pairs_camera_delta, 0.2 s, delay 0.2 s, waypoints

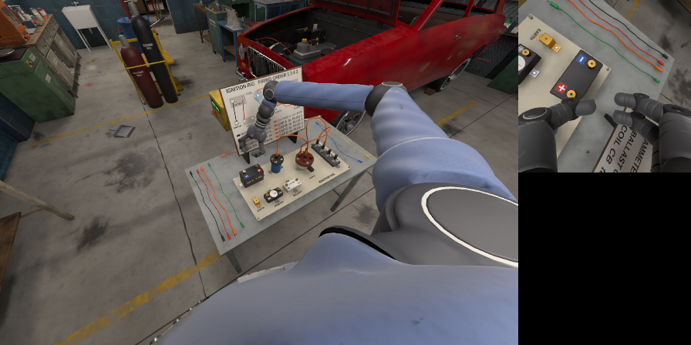R -58 -113 996, -35 72 60, -83 -53 15, 26, tips 0 -24 159, 15 23 160, -15 24 160. Base. Camera 1723, 0 -61 -79

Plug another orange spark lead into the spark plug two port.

position x=-28 y=+9 z=+0 rotation rx=+3.7 ry=-1.5 rz=-4.6 grip=-1 thumb thumb_x=+0 thumb_y=+0 thumb_z=+0 index index_x=+0 index_y=+0 index_z=+0 middle middle_x=+0 middle_y=+1 middle_z=+0 | base forward=+0 left=+0 turn_left=+0.1
